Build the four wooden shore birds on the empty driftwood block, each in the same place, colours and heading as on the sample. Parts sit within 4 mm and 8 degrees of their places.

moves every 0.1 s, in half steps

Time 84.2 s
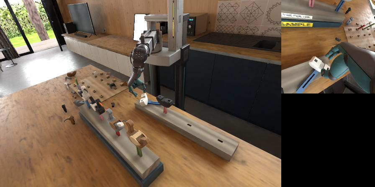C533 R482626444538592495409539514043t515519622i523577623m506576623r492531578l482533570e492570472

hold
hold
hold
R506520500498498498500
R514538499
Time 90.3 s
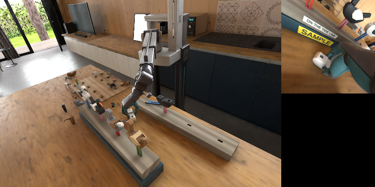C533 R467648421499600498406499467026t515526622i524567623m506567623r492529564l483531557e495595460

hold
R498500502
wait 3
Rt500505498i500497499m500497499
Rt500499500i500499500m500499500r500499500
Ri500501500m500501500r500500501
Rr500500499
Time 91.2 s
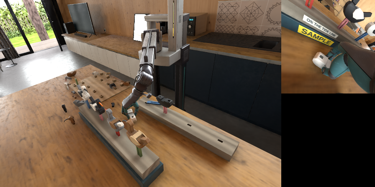C533 R468648421499600498406499467029t515524622i524568623m506568623r493529564l483531557e495596460

Rt500499500i500501500m500501500r500500499
Ri500502500m500502500r500500499
Rt500495500i500505500m500505500r500500501
Rt500493500i500508500m500508500r500500504l499501504
Rt500495500r499501509l499500506
Rt500498500r499501507l500500510
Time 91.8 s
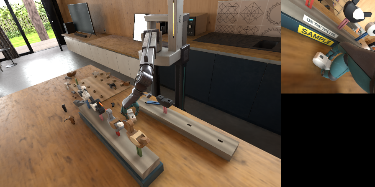C533 R468648421499600498406499467043t515518622i524576623m506576623r492529570l482531562e495596460

Rr499502508l500501507
Rr499502506l500501506
R498496500r500501503
R498488500r500501502l500500503
R498480500
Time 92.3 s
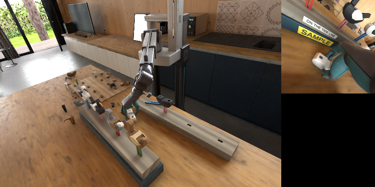C533 R468646421499600498406499467044t515518622i524577623m506577623r492531578l482532569e495595460

R498476502
R498470502l500501501
R496460500
R496464500
R498482500
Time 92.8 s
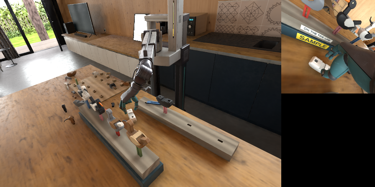C533 R467638421499600498406499467044t515518622i524577623m506577623r491531578l482533570e495587460

hold
hold
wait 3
Rt500497500i499504500m500496499
Rt500489501i497513499m499485494
Rt500479501i495521497m499471481
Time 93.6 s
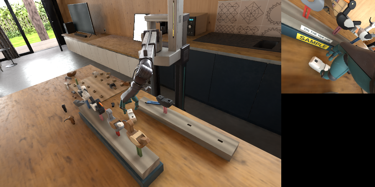C533 R468638421499600498406499467049t514512623i522585623m506567620r491531578l482533570e495587460

Rt501478500i495522496m500470472
Rt501482498i495514496m499479475
Rm500489485
Rt500496499i497502499m501495492
Ri499501500m501496494
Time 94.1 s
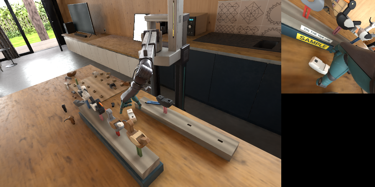C533 R467638421499600498406499467066t515490622i516603618m506538590r491531578l482533570e495587460

Rt500503500i500499500
R498494502t500507500i500495501
R498490502t500510500i500493502
R498492500t500511500i500491503
Rt500511500
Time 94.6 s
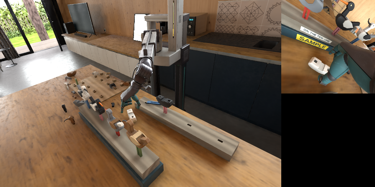C533 R468636421499600498406499467049t515502622i516595621m506536587r491531578l482533570e495586460

Rt500511500
Rt499510500i499495501
Rt500508500i499492501
Rt500506500i499490501
Ri500489501
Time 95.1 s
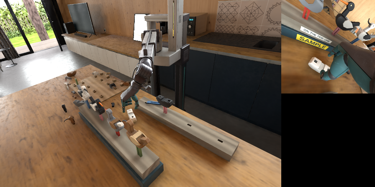C533 R468636421499600498406499467032t515514622i515585623m506536587r491531578l482533570e495586460

Rt500503500i500489500
Rt500503500i500489500 B498499500
Rt500505500i500492500 B488493500
Rt500506500i500497500 B475485500
Rt500497500i500498500 B465479500
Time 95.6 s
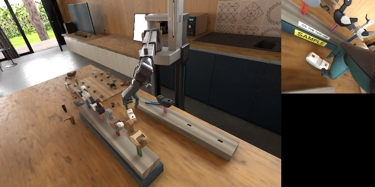C533 R469637430499600499406499467018t515521622i515571623m507536587r491531578l482533570e496586467

Rt500502499i500492499m500499498r500499498l501499499 B462477500
Rt500501500i500499500m499500500r500500499l501500501 B466479500
Rt500505500 B478486500
Rt500502500i500501500m500501501l500500501
Rt500501500i500502500
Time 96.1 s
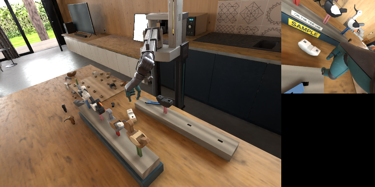C533 R471636444499600498406499467015t515523622i515569623m506536587r492532578l482532570e499586482

Rt500501500
hold
Rt500501500
Rt500501500
hold
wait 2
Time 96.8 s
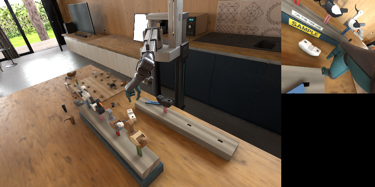C533 R471636444499600498406499467014t515524622i515570623m506537587r492532578l482532570e499586483

R504498500494494498500
R512496501490486495500
R518496503484478493500
R522496503483474491500
R524494504481472489500
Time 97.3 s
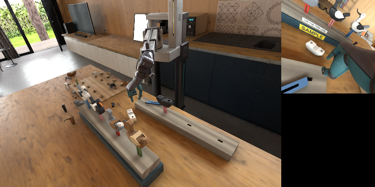C533 R476636444505599488412499453014t515524622i515570623m506537587r491532578l482532570e499586491

R524494502481472487500
R524494502481472485500
R524494502481472485500
R524494502483470483500
R524496502483470481500
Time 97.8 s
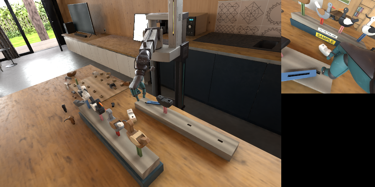C533 R484634444523594476428500431014t515524622i515570623m506537587r492532578l482532570e494587502

R522496499483472481500
R522496499485472481500
R524496500487470479500
R522496499487470479500
R522496499489470479500
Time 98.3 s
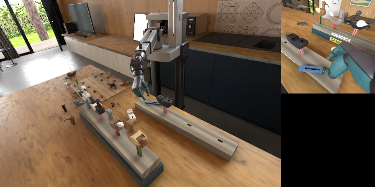C533 R492632443546585473449500414014t515524622i515570623m506537587r491532578l482532570e486590507

R522498499491472479500
R520498497493476480500
R516500497493478482500
R508508499495484488500
R504518500498492494500
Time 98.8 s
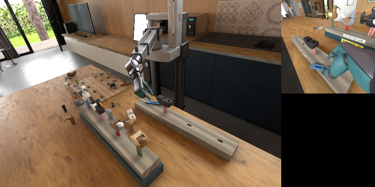C533 R498632443563575479468501405014t515524622i515570623m506537587r491532578l482532570e479594505

R502514500
R500506500500498498500
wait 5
R498500502
hold
hold
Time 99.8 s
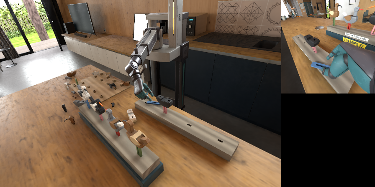C533 R498634443565574480470501405014t515524622i515570623m506537587r491532578l482532570e478596504

hold
R498516500
R498532498
R498530498
R498524500
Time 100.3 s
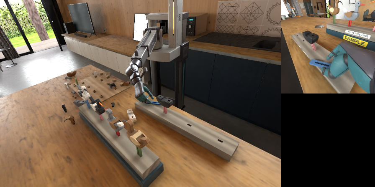C533 R498639443565574480470501405014t515524622i515570623m506537587r492532578l482532570e478601504

R498520502498502500500
R498516502
R498510500500500500500
hold
Rt499500500
hold
Rt498501500
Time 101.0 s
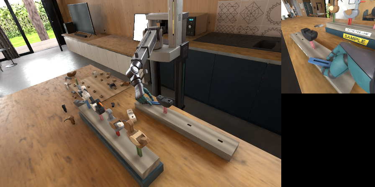C533 R498643443565573480469501405015t516524622i515570623m506537587r491532578l482532570e478604504

R498504500
hold
R500504500500500502500t497501500
Rt498503500i500498500
Rt499508498i501493499m500498497r500499497l501500498
Rt499511497i501490498m500498496r500499496l502499496
Rt498501500i499501500m500500501r500500501l500501501
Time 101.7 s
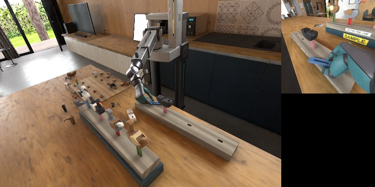C533 R498643443564574480469501405006t517529621i516564622m506535585r492531576l482532568e479604504

Rt498501501i499503501m500501502
Rt498498501i499506501r500500502
Rt499505499i500499500m500499497r500499497l501500499
Rt499508498i501494499m500498496r500499496l502499496
Rm500498496r500499496
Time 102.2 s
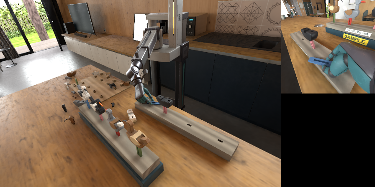C533 R498643443564574480469500405003t517532621i516565623m506535584r492531576l482532568e479604504

Rm500498496r500499496l502499496
Ri500493499m500498496r500499496l501499496
Rm500499496r500499496l501499496
Rt499506499m500499496r500499496l501499496
R498496500t500508498i501492498m500499496r500499496l501500496
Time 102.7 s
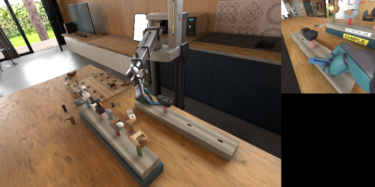C533 R498643443564574480469500405000t516533621i515564622m506532577r492529570l484530561e479604504

R498490500m500499496r500499496
R498482502t500507499i501493499m500499496r500499496
R498474502t500505499i500497499m500500498r500500497
R498466500t500504499m500501500r500501499l500501502
R498466500m500502503r499501500l500501504
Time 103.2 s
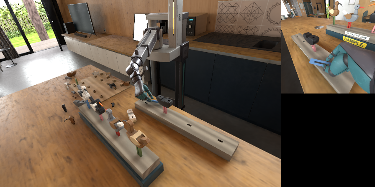C533 R499636443564574480469501405000t516536621i516562622m507532574r492529568l484531559e479599504

R498478502t500504499i501496499r499501501
Rt500504500i501497500m500501503l500500503
Rt499497502i500499500m500503511r500502509l499501510
Rt499499502i499504501
Rt499502501i499500500
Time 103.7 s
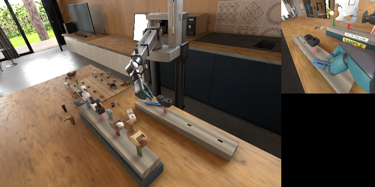C533 R499635443564574480469501405000t515536622i516561622m507536586r492531577l482532569e479597505

Rt500505500i501496499
Rt500506500i501495499
Rt500505499
Ri500499500
Rt500504499i500499500
Rt499498501i499506501
Rt499485503i498521502
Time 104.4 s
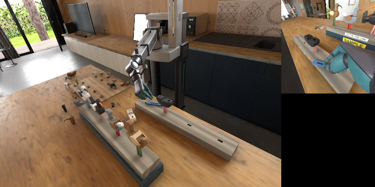C533 R499635443564574480469501405000t515539623i517557621m506537587r492531578l482532570e479597505

Rt499468503i498533501
Rt500458499i500539496
Rt501468498
Rt501479496i501515496
Rt500490497
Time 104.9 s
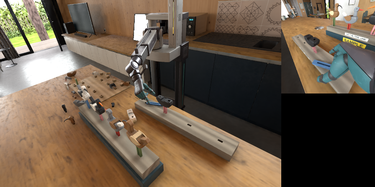C533 R499635443564574480469501405059t515495624i516602619m507536587r492531578l482532570e479597505

hold
B500499500
B504494500
B512484500
R492500499 B521473500
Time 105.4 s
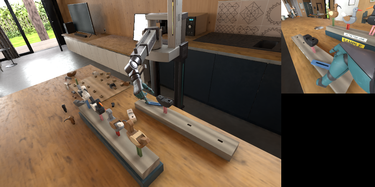C533 R495634444564574480469500405065t515490622i516603619m507536587r492531578l482532570e475597505

B528463500
B532457500
B535454500
B535454499
B532457499
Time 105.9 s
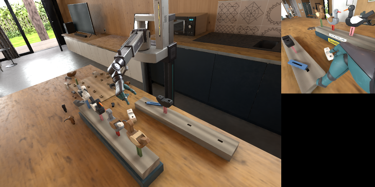C533 R465635446564574480469501405065t515490622i516603619m507536587r492531578l482532570e446597507

B527464500
B521472500
B513483500
hold
hold
